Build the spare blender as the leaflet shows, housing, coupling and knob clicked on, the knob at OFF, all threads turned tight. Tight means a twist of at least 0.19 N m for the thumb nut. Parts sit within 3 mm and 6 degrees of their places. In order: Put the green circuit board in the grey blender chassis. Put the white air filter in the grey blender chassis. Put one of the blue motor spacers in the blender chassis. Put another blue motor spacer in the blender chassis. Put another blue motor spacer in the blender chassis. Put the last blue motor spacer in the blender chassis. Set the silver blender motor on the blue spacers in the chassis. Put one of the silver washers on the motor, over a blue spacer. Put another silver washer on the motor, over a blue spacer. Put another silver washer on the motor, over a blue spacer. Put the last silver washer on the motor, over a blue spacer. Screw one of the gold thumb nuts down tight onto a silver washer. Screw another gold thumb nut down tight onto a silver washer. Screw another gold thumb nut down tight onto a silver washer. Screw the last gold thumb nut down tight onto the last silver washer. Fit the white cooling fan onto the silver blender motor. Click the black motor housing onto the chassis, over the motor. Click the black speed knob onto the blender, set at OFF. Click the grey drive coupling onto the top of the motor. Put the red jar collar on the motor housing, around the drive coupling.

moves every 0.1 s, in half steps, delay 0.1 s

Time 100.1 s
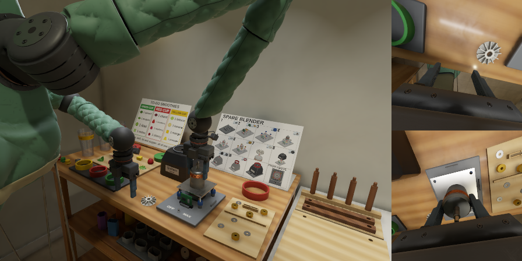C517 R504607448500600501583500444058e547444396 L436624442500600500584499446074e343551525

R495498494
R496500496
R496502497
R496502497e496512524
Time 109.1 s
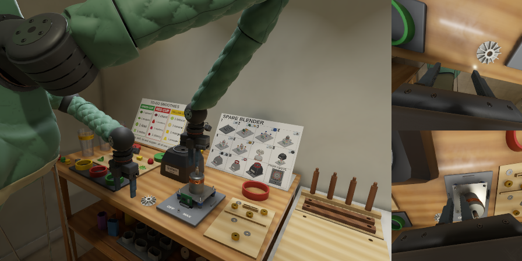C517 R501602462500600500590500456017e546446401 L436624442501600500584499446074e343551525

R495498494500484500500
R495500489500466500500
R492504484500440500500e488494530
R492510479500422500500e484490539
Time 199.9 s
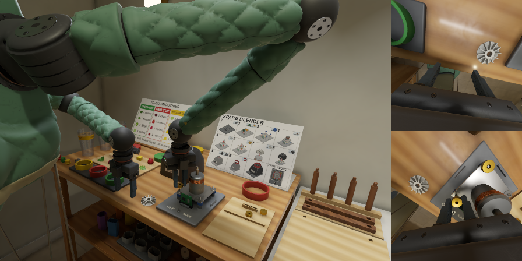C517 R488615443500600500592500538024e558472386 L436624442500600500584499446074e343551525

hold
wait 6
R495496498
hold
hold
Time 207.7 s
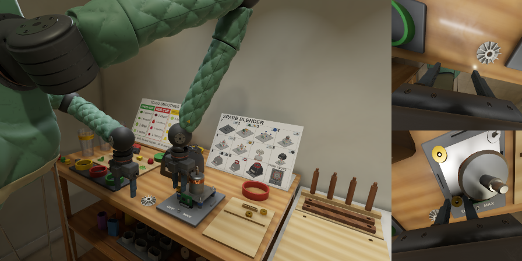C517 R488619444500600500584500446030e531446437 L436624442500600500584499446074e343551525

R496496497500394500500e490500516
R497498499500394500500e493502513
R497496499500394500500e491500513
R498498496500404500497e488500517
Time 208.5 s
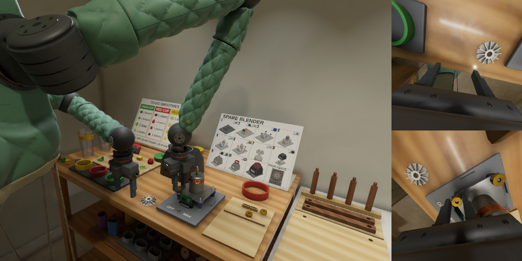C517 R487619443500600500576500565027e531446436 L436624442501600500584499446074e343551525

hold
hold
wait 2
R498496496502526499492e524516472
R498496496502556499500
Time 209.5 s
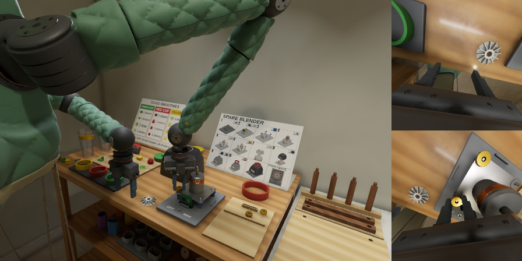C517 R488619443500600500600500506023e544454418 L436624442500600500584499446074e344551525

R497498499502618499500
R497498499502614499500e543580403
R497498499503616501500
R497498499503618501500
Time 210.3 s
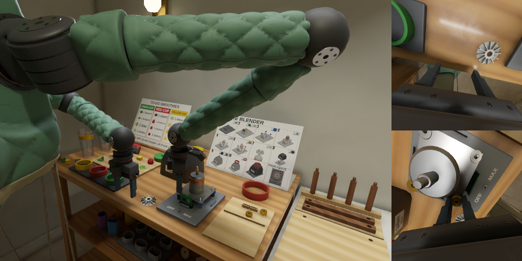C517 R488619443500600500493500400023e561486378 L436624442501600500584499446074e343551525

R497498499502614499500
R497498499500610500500
R497498499500612500500e503512492
R497498499502612499500e502504499
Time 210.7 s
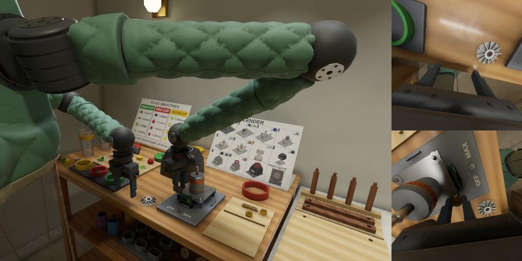C517 R488619443500600500422500438023e561493371 L436624442501600500584499446074e343551525

R497498499502612499500e500496509
R497498499500610500500e499498512
R497498499500612500500
R497498499500612500500
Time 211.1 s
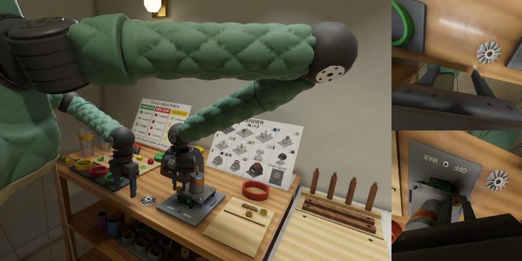C517 R488619443500600500401500515023e561493370 L436624442500600500584499446074e343551525

R497498499500610500500
R497498499500610500500
R497498499500602500500e498484523
R497498499500584500500e497466539
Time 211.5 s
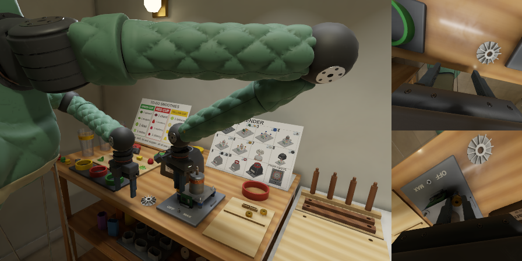C517 R488619443500600500442500581023e561494369 L436624442500600500584499446074e343551525

R497498499500542500510e494440563
R497498499499486498507e490430579
R497498499499436498500e486432580
R497496499500400500500e479430584
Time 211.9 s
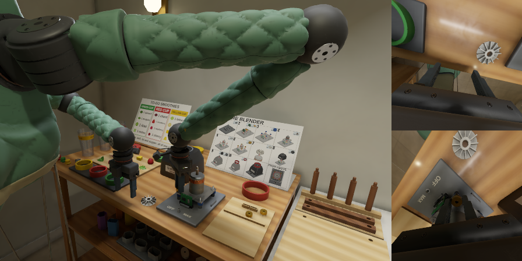C517 R488619443500600500455500589030e560484379 L436624442500600500584499446074e343551525

R496496497500382500500e475420593
R498496496502378499500e462418608
R498496496500384500500e459426605
R496496497500396500500
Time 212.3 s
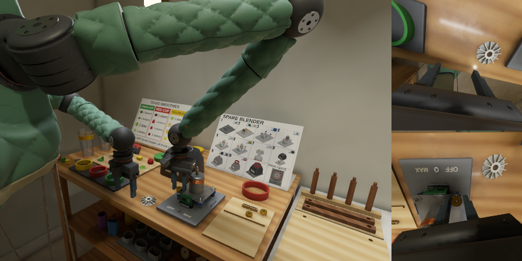C517 R488619444500600500403500526030e555469397 L436624442500600500584499446074e343551525

R496496497500400500500
R498498496499394498500e438436618
R499498498499386498500e417432639
R497498499500380500500e407436642
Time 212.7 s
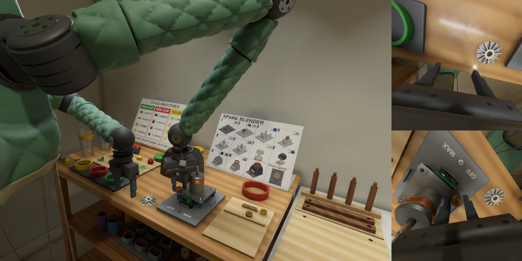C517 R488619443500600500412501452030e546456415 L436624442500600500584499446074e343551525

R497496499500380500500
R496496497500386500500e437472585
R497496495499394498500e468490543
R499498494499394498500e487500520
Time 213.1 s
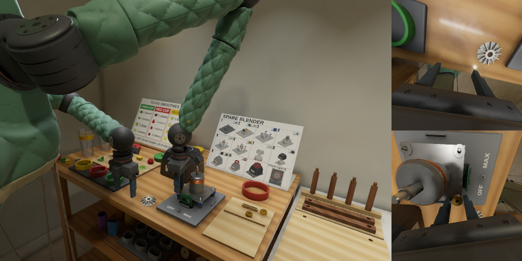C517 R487619444500600500478500402030e531446437 L436624442501600500584499446074e343551525

R500498496500396500500e488500517
R499498498500394500500e485498523
R496496502500394500500e488502517
R495496503499394498500e490502516
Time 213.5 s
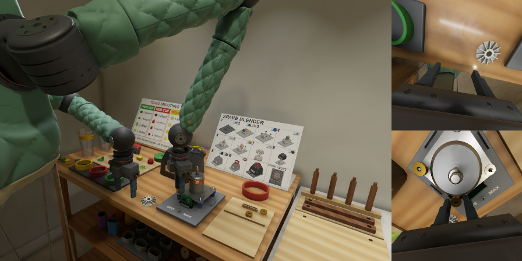C517 R488619443500600500552500415030e530445438 L436624442500600500584500446074e344551525

R497498499499396498500e489500519
R498498496500396500500e491502513
R498498496500396500500e490500516
R498496496500394500500e488500517
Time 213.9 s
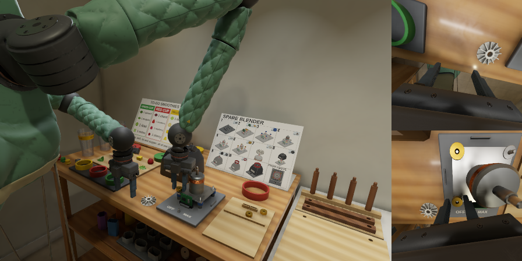C517 R487619444500600500597500474030e530446438 L436624442501600500584499446074e343551525

R496496497499396498500e492502515
R497498499499396498500e490502516
R497498499500394500500e488500517
R497496499500394500500e483496524
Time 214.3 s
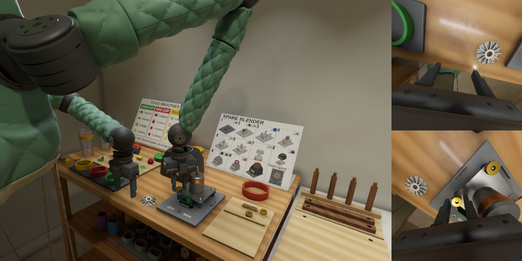C517 R488619443500600500587500549030e530446438 L436624442500600500584499446074e343551525

R496496497500398500496e473494536
R496498497500408500500e472496538
R499498498500426500500e483500524
R499498498499456498500e491502513
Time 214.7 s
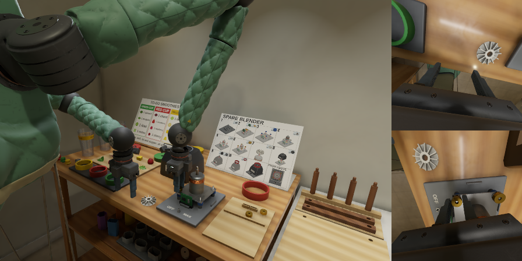C517 R487619444500600500536500593026e528444441 L436624442501600500584499446074e343551525

R498498496499482498500
hold
hold
hold
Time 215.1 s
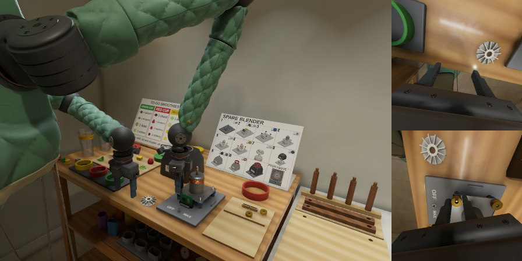C517 R488619443500600500523500597026e527444441 L436624442500600500584499446074e344551525

hold
R497496499500528500492e528516471
R499498498502558499500
R501498497503588501500
R500498496503606501500
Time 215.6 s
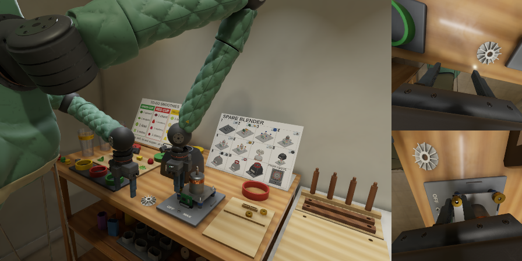C517 R487619444501600500549500587024e534447433 L436624442501600500584499446074e344551525

R499498498500616500500e568562399
R499498498500618500500e557564407
R497498499500610500500e544558422
R497498499500604500500
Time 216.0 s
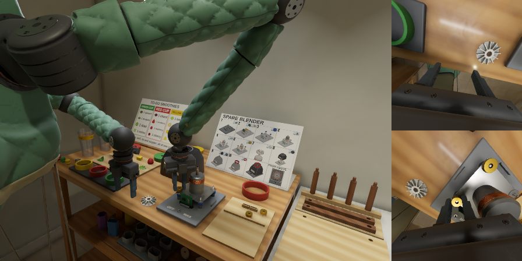C517 R488619443500600500597500523024e549459410 L436624442500600500584499446074e343551525

R497498499500604500500
R496498497502612499500
R496498497502618499500e527576420
R495498498503620501500
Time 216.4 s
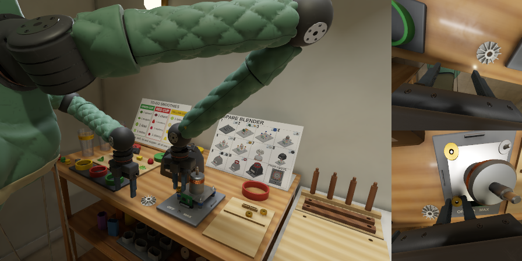C517 R488619443501600500585499447024e558474390 L436624442501600500584499446074e343551525

R496498500501618502500
R496498500501618502500
R496498500503620501500
R496498500503620501500
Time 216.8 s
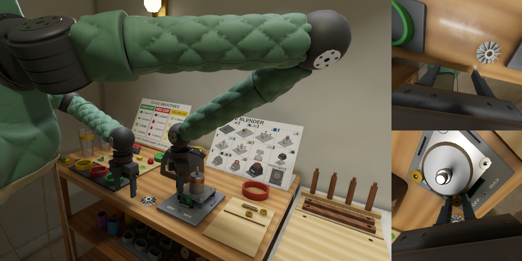C517 R488619443500600499515499401024e561487376 L436624442501600500584499446074e343551525

R496498500503616501500
R496498500502618499500
R496498500502614499500e501504502
R496498500502612499500e501498506
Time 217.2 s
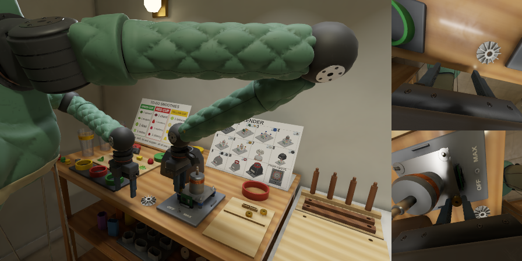C517 R488619443500600499436500423024e561493370 L436624442500600500584499446074e343551525

R496498502502614499500e500498509
R496498502502610499500e500498509
R496498502502614499500e502494508
R496498502502612499500e500498509
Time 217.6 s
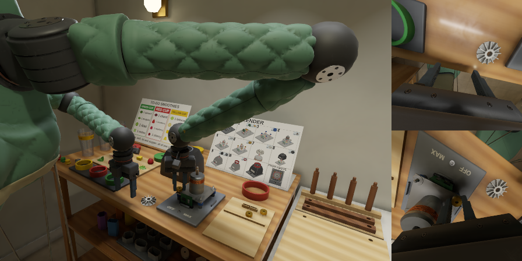C517 R488619443500600499400500495024e561493370 L436624442501600500584499446074e343551525

R496498502502612499500e500498509
R496498502502612499500e500498509
R498496501501608497500e500494513
R498496501501592497500e498480528
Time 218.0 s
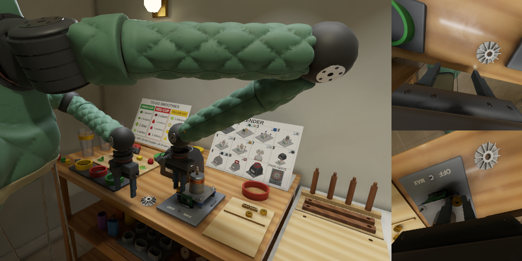C517 R488619443500600500428500569024e561493370 L436624442500600500584499446074e343551525

R496498502502564499510e495452554
R496498502500510500506e492426578
R498496501500456500500e486426580
R497496499499414498500
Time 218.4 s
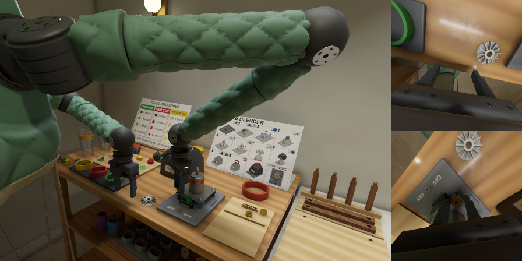C517 R487619444500600500450500587034e560485378 L436624442500600500584499446074e343551525

R498496496501390497500e476430588
R497496495500382500500
R498496496500382500500e458418610
R497498499500388500500e458432604
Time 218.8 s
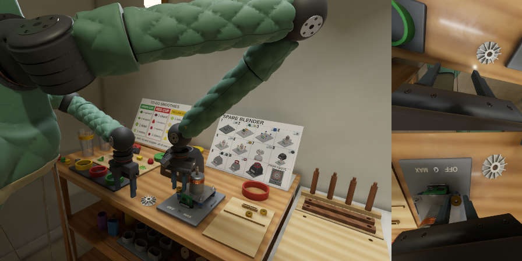C517 R487619443500600500404500526030e556471394 L436624442500600500584499446074e343551525

R497496499500396500500
R496496497500398500500e444438608
R498496496499388498500e425432631
R496498497499382498500e412434642
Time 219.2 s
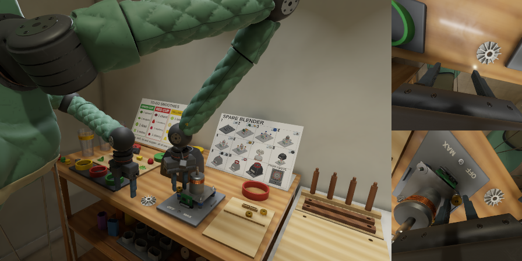C517 R488619444500600501413500451030e547457413 L436624442500600500584499446074e343551525

R496498497500380500500
R496496497498382501500e428464598
R498498496498390501500e453482563
R500498496500394500500e478494531
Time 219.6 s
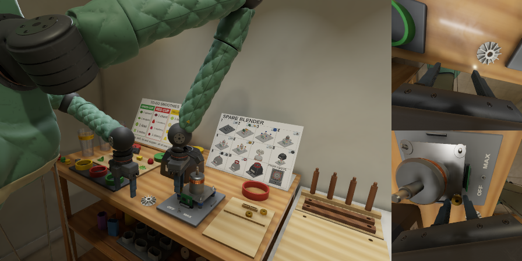C517 R487619444500600500481500402030e533446435 L436624442501600500584499446074e343551525

R500498496502398499500e488502517
R499496498500396500500e486500521
R497496499499396498500e487500520
R496496500499394498500e492502515
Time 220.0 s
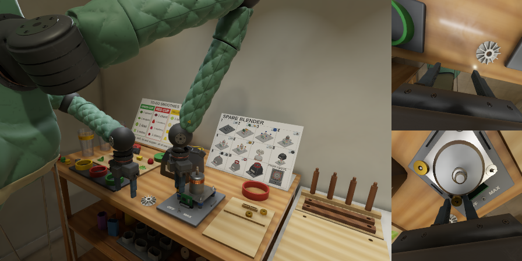C517 R488619443500600500554500416030e531446437 L436624442500600500584500446074e344551525

R495498498500394500500e487502520
R497498499500396500500e488500517
R499498498500394500500e493502512
R499496498500396500500e488500517
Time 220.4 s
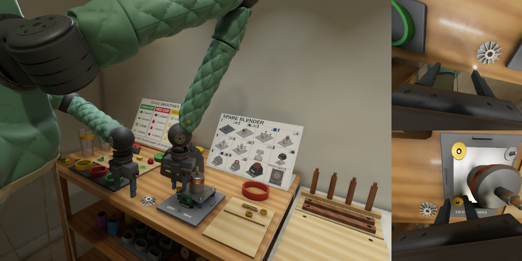C517 R487619444500600500597500476030e530446438 L436624442501600500584499446074e343551525

R498496496500396500500e488500517
R496498497500394500500e484500521
R497498499500396500500e487500520
R497496499499394498500e485498523
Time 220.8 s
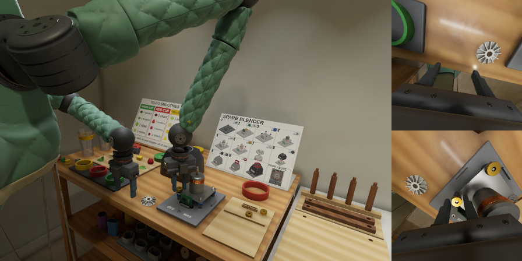C517 R488619443500600500587500550030e530445438 L436624442500600500584499446074e343551525

R496496497501394497500
R496498497500402500497e464492545
R497498499500416500500e477496529
R499498498500444500500e490502516
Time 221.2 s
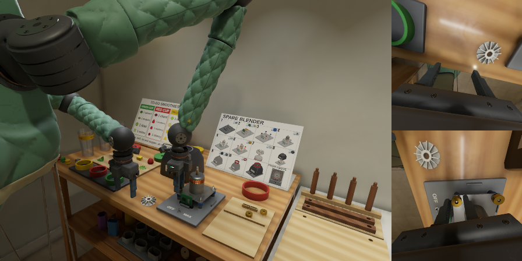C517 R487619444500600500531500595030e526444442 L436624442501600500584499446074e343551525

R500496496500474500500
hold
hold
hold
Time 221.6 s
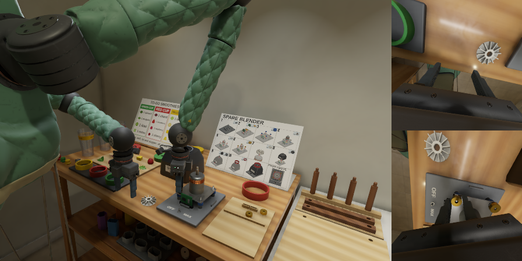C517 R488619443500600500513500599027e526444443 L436624442500600500584499446074e344551525

R496498500
hold
hold
hold
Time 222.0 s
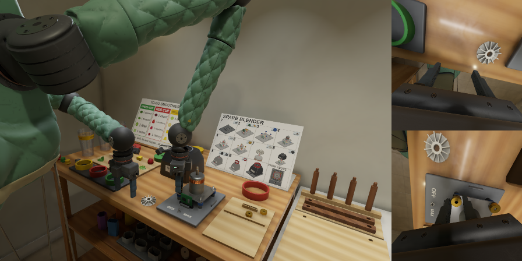C517 R487619443500600500514500599027e526444443 L436624442501600500584499446074e343551525

R499498498502526499491e528516471
R499498498502558499500e553526440
R499498498500588500500e568536417
R499498498500606500500e572548406
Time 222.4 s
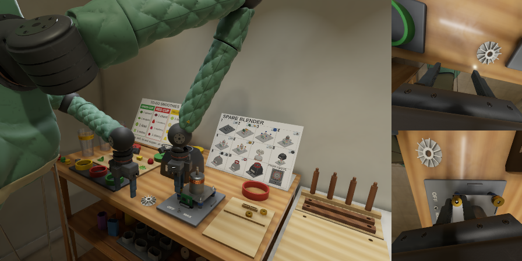C517 R487619443500600500540500592024e532446435 L436624442501600500584499446074e344551525

R497498499502618499500
R497498499502620499500e572570388
R497498499502612499500e551560414
R496498500500604500500
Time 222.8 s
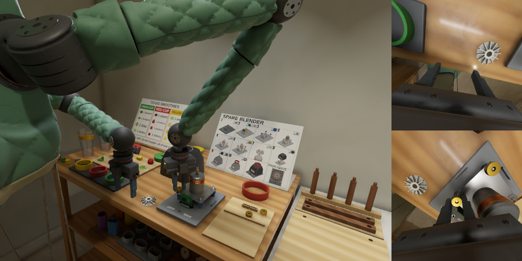C517 R488619443500600500595500532024e548459411 L436624442500600500584499446074e343551525

R496498500500606500500e541564415
R496498500503612501500
R496498500503618501500
R496498500503620501500
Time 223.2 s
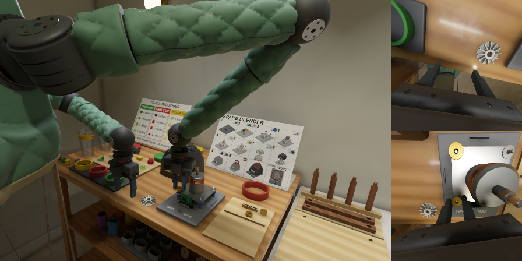C517 R488619443501600500589499454024e557473392 L436624442501600500584499446074e343551525

R496498500503620501500
R496498500503620501500
R496498500501620502500
R496498500501620502500
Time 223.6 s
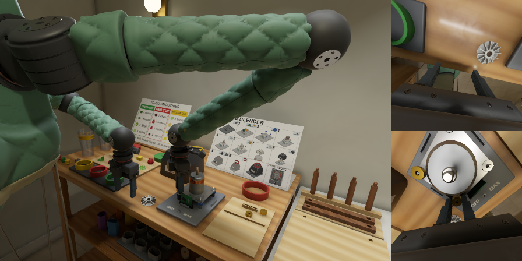C517 R488619443501600500522500402024e561487377 L436624442501600500584499446074e343551525

R496496500503616501500
R496496500502616499500
R496496500502614499500e502504499
R496496500502616499500e501498506
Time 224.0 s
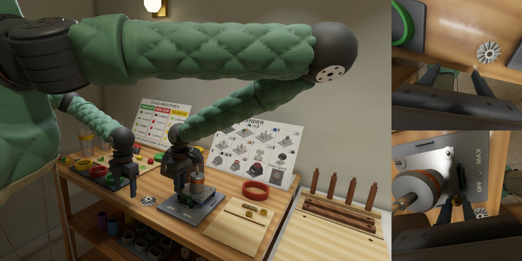C517 R488619443500600499442500419024e561493370 L436624442500600500584499446074e343551525

R496496500502616499500
R496496500502616499500
R496496500502614499500
R496496500502612499500
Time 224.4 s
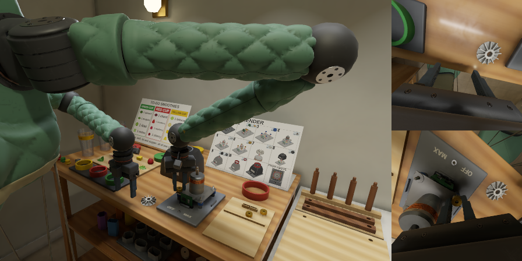C517 R488619443500600499401500490023e561494370 L436624442500600500584499446074e343551525

R496496502502612499500
R496496502502614499500
R496496502502610499500e499490516
R496496502502594499500e500474527
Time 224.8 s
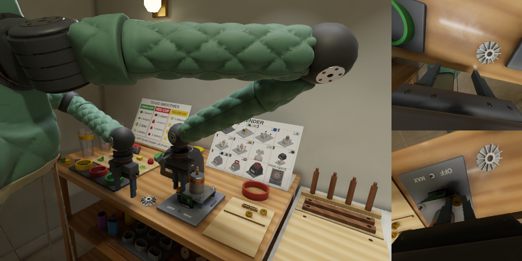C517 R488619443500600500424500565023e561494370 L436624442500600500584499446074e343551525

R496496502502566499510e495456549
R496496502500508500507e491428576
R498496501500454500500e487426578
R497496499500412500500e481434579
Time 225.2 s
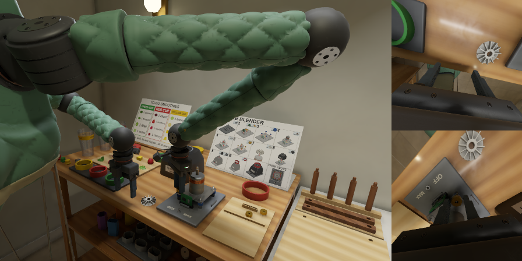C517 R488619444500600500446500584032e560485378 L436624442500600500584499446074e343551525

R496498496500388500500e477430585
R498496496500382500500e467420601
R498496496500384500500e460418609
R498496496500390500500e459434598
